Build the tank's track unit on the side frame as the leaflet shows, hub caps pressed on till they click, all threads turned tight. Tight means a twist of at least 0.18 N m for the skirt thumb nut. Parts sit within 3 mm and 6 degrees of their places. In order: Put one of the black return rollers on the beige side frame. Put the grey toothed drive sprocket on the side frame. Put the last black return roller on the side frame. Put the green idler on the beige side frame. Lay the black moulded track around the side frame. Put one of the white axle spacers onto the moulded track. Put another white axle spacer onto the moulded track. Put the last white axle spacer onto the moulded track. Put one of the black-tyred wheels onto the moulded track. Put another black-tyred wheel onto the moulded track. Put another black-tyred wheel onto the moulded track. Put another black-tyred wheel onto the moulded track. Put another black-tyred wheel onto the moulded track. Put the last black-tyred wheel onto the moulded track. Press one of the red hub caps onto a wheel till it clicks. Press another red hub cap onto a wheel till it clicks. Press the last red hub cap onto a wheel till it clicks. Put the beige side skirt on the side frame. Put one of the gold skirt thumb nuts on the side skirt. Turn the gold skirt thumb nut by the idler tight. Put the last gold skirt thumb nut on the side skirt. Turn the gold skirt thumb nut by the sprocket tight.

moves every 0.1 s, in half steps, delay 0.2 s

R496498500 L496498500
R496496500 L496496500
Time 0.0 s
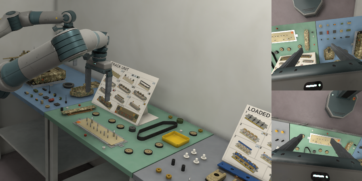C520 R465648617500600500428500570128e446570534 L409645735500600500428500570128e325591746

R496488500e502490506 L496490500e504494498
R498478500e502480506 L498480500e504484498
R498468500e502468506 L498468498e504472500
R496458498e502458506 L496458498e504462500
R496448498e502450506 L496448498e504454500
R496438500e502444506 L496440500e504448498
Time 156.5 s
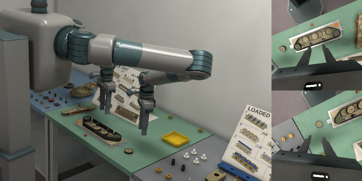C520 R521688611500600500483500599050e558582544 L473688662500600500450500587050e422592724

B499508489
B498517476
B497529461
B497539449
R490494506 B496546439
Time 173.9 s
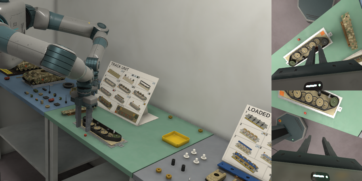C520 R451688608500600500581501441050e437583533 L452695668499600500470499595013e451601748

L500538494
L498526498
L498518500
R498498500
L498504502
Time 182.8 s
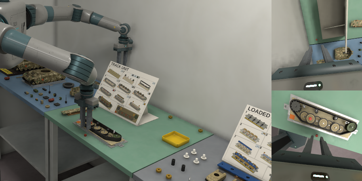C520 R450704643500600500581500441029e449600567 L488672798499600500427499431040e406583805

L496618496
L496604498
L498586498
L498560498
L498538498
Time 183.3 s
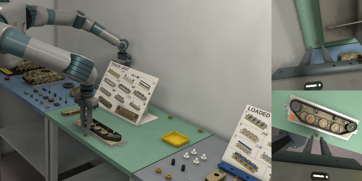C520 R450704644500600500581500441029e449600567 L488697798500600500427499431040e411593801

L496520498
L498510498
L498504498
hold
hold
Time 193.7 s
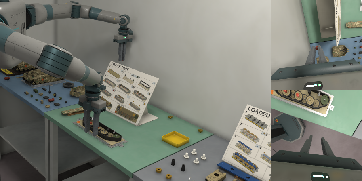C520 R461689596500600501580500441040e430582523 L487648796500600500427500432013e402574807

R495494432 L486496375500526500500e527494485
R496496462 L485516365500528500500
L485526363498528500500
L483534365498528500500
L483538365498528500500
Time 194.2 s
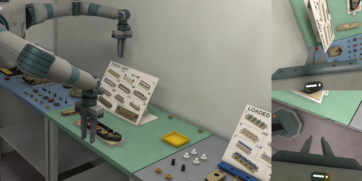C520 R460688580500600501580501441040e422580514 L485643773500600501416501445013e407572805

L483542367498528500500e558512461
L485544367498528500500e564512455
L485546367498528500500e566514451
L483548369498528500500e569518444
L483548369500528500500e571518438
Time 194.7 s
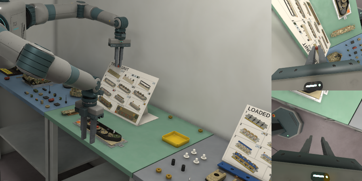C520 R460688580500600500580501441040e422580514 L483652745500600500407500463013e418575797

L483548369500528500500
L485546369498528500500
L485546369498528500500
L485548369498528500500
L485548369500528498500
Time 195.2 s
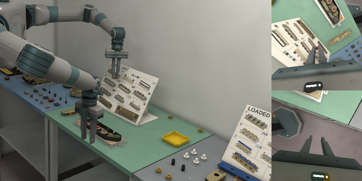C520 R460688579500600500580501441040e422581514 L480662718500600500401500483013e433579784

L483548369500528498500e565530405
L483546369498528500500e563532397
L484546371498528500500e559530393
L486548371498528500500
L486546371500528498500
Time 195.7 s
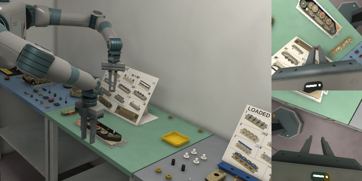C520 R460688579500600500580501441040e422580514 L478673690499600500400499503013e446586764

L486548371498528498500
L485546369498528498500
L486548373498526500500
L486548377500526500500
L487552395500522498500
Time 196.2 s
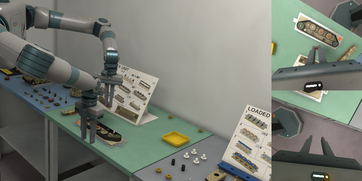C520 R460688579500600500580501441040e422581514 L476683663499600500403499523013e455594740

L488556420498518498500
L492560450498512498500
L495562474
L497556488
L498546496
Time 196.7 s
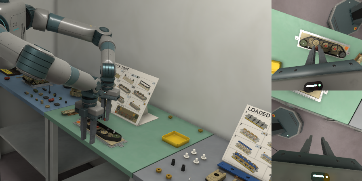C520 R460688579500600500580501441040e422581514 L474695644499600500407499536013e457602723

L498532500
L498520502
L498512502
hold
hold
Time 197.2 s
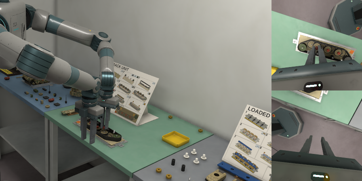C520 R460688579500600500580501441040e422581514 L474703643500600500407500537013e456607721

hold
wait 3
R498498504 L498498506
R498498506
hold
hold
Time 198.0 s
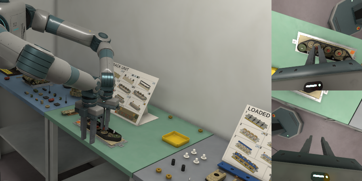C520 R460688579500600500580501441040e422581515 L474704644500600500407500537013e456607722

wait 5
L498502502
L500506504
L498510504
L498512504
L498514502
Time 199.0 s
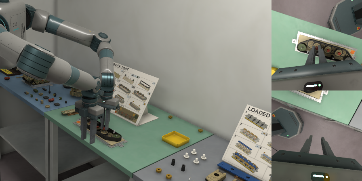C520 R460688580500600500580501441040e422581515 L474705644500600500407500537013e455608722

L498514502
L498510502
L498506502
hold
L498502502
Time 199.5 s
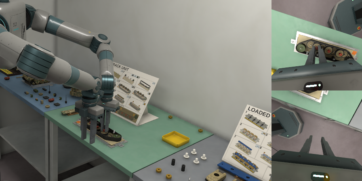C520 R460688580500600500580501441040e422581515 L474707644500600500407500537013e455609721

hold
hold
L498504502
L498508502
L498510502
L498514502
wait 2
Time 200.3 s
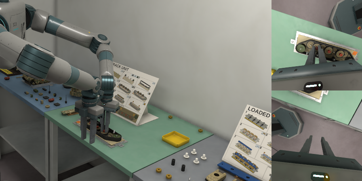C520 R460688580500600500580501441040e422581515 L474708644500600500407500537013e455610721

L498506502
L498500502
L498498502
L498496502
hold
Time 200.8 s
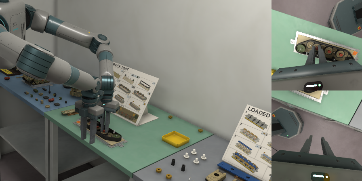C520 R460688580499600500580501441040e422581515 L474708644500600500407500537013e455610721

hold
hold
L498496502500500500510
L498496502500500500507
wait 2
L498482502
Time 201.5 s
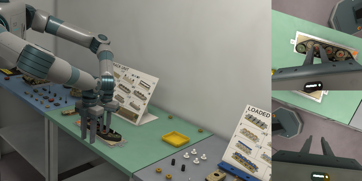C520 R460688580500600500580501441040e422581515 L474708644500600500407500537020e455609721

L498454502e508468504
L493428512500502500532
L483416529500506500500
L471428558500512500500
L456450590500518500500
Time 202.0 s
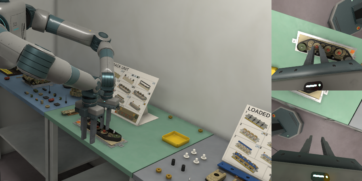C520 R461688580500600500580501441040e422580515 L474700645500600500407500537040e456603724

L446472615500522500500
L438488629500526502500
L436496631500526502500
L435500633500528502500
L435500633500528502500e450480623
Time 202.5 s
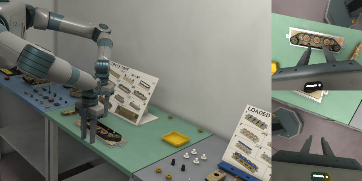C520 R460688580500600500580501441040e422580515 L464692665501600500414501550052e452597748

L435498633502526502500
L435498633502526500500
L434498631502526500500
L435500633500526502500
L434500631500526502500e410474615
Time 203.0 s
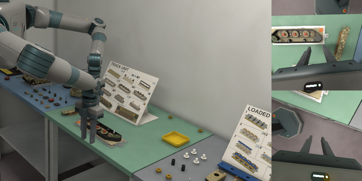C520 R460688580499600500580501441040e422581515 L451692692501600500425501566052e439593774

L438504625500524502500
L445510609502522500500
L458524584502518500500
L473540553
L483546527
